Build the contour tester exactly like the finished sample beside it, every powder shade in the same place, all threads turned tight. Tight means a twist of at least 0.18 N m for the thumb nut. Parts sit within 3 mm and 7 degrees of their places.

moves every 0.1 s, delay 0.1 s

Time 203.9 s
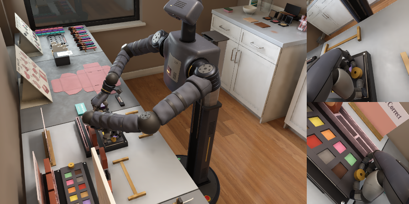C534 R427746576500600502429501430018t516524606i517569607m507545563r490543556l478541551e462687670 L452746518500600499433499426019t517477607i517431608m506455563r490458557l478459551e498678471

R499500500499463500500i499501500e484464501 L500500498501462500500m500501503l500501502
R499500501499468499500l500500501e485472495 L500500499501467501500m500501504r500500502l501501503
R499500501500469499500i500501500 L500500500500468501500m500500505r500500503l501501503
R499500500500468500500m500500501l501500501 L500500500500468500500m500500505r500500503l501501504
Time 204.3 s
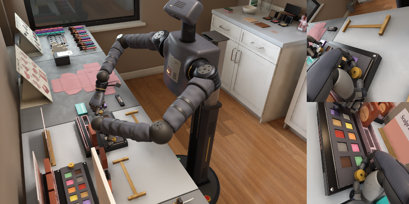C534 R427746576500600501472501404018t516524606i517569607m507544565r490542558l478541552e455671670 L452746517501600499478499402018t517477607i517430607m506457567r490459559l478460554e510680459

R500500499500467499500m500500504r500499503l500500502 L500500499500468500500m500500504r500499503l500501504e521496482
R500499499500467499500i500500501 L500500498500468501500r500500502
R501499499499465500500l500500502 L500500499500466501500r500500502
R502500499499463500500m500500503r500500502e487505477 L501500500500464500500m500500501l501500501
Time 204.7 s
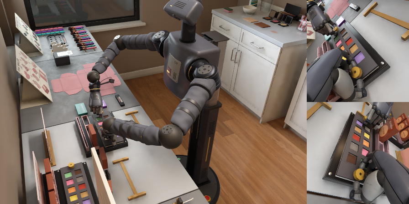C534 R426746576500600501527501404018t516524606i517570608m507544568r490541560l478541554e451671665 L452746516500600499533499406018t517477607i517430607m506457572r490458563l478461558e519679451

R501500499500463500500m500500504r500499503l501500502 L501500500500463500500r500501501e518507493
R500500499501462500500 L501501500500462500500m500500501r500501501e523527500
R501500499501461500500m500500502r500500502l500500502 L501501500500461500500m500500501r500501501e525542509
R501500500500459500500t501500501r500500502 L500500498500458500500r500501501e522547517
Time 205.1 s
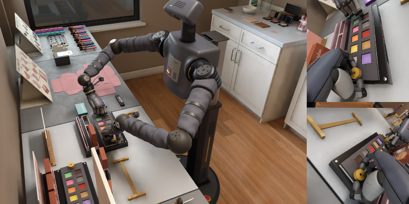C534 R426746575500600500570500428018t516524606i517570608m507544572r490540563l478541556e445673654 L452746517501600499574499433018t517477607i517430607m506457573r490459564l479461559e528683448

R501500500500454500500m500500501 L500500498499453501500
R501500500501450500500l501500501 L500500499499449501500r500500501
R500500500501448500500m500500501r500500501 L500500500499447500500
R500501500501453500500e492494465 L501500500499453500500
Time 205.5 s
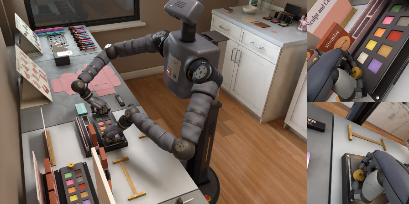C534 R427745575500600500600500500018t517524607i517570608m506544573r490540565l478541558e440675638 L452746516500600500600500506018t517477607i517430608m506457574r490460566l479461559e534701457

R500500500501473500500l500499501 L501500500499473500500m500500501
L501501500499491500500
hold
hold
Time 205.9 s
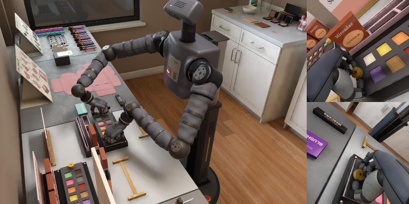C534 R427745575500600500594500533018t517524607i517570608m506544574r490540566l478540559e437673628 L453746516500600500592500539018t517477607i517430608m506457574r490460566l479461559e530708467

Rl501499501
Rt500502500i500498500 L500500500t500498500i500501500
R500500500500501500500t500510500i500495500 L500500500500502499500t500490500i501510500
R500500500499503500500i500495500 L499499500500504499500t500498499i500502499m500500499
R500500500499509500500t501505500i501495500 L499499500500508500500t500497498i500503498m500500498r500500498l500500499
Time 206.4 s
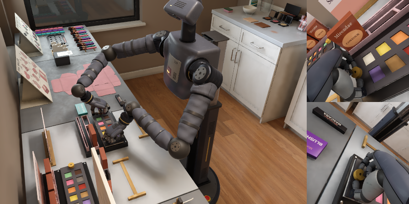C534 R427746575500600501595500532014t517527607i517567608m506544574r490540566l479539560e437673628 L453746516500600500592500538014t517474607i517433608m506457574r490460566l479461559e530708467

R501500501500515500500t501498498i501497498 L499499500500514500500t500495497i501504497m500500497r500500497l500500497
R501501501500528500500t501501497i501495497m500500498r500501498l500501498 L499500500500528500500t500493498i501505498m500500497r500500497l501500497e507482478
R500501500500543501500t501506496i501493496m500500497r500500497l501500497 L499500500501544500500t500492497i501506498m500500497r500500497
R499500501500550500500m500500497r500500497l501500497 L499499501501551499500m500500497r500500497l501499498
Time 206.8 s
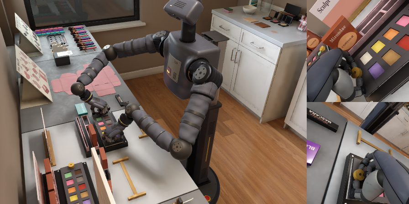C534 R427746575500600500600500507013t517527606i518565607m507544573r490540565l479539559e439674633 L452746516501600499599499514012t517472606i518435606m506457571r490460563l479461557e532704461

R499499501499551500500t502508497i501493498m500500497r500500497l501500497e513499543 L499499501501551500500t501492498i501506499m500500497l500500498e495462474
R499499501499547500500m500500497r500500497 L500499501502547500500m500500497r500500497l500500498e484453478
R500499501499541500500m500500497r500500497l500500498 L500499501501540500500m500500497l500500498e477452485
R500500501499537500500m500500497r500500497l500500498 L499500500501536500500i501507497m500500497r500499497l500499498e476464495
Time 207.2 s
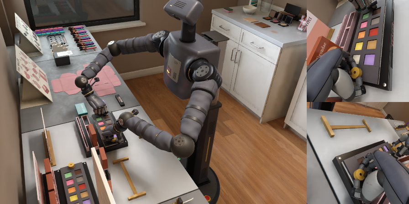C534 R426746575500600501578501438011t517528606i518564607m507544569r490540561l479539555e444674651 L452746517501600499582499442011t517472606i518435607m506457567r490460560l479460554e530687450

R500500501499537500500 L499500500501536500500t500494498i501506498m500500497l500499498
R500500501499539501500m500500497r500501498l500501498 L500500500501538500500t500493497m500499498
R500500501500540501500 L500500501501540499500r500499499l500499499
R501500501500537500500 L500500501501538499500i501507497m500499499
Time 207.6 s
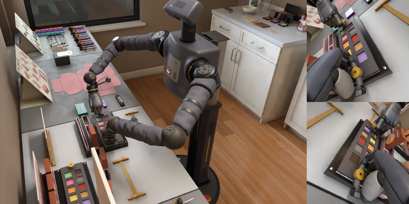C534 R426746575500600500532500405011t517529606i518565607m507544566r490540558l479540553e450672663 L452746517500600499539499408011t518471606i518435607m507456564r490459557l478459552e521678450

R501500501499533500500m500501498r500501499l500501499 L500500501500534500500r500499499
R501500501499532500500e510501512 L500500501500532500500
R502500501500532500500e513513510 L501499501500533499500
R502500500500534500500r499501499l500501499e515524507 L501500501500535499500r499499499
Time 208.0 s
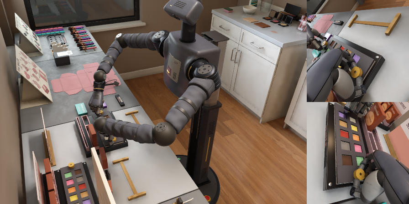C534 R426746576500600500479500402011t517529606i518565607m507545563r490541557l478541551e454670670 L452746517500600500486500401011t518471606i518435607m506455563r490458556l478459551e512680457

R501500500500536501500e517531505 L501500501500536500500
R501500500500539501500e517538497 L501499501500539500500
R501500500500547501500 L501500501499547500500
R501500500500553500500 L501500501499552499500e471492538
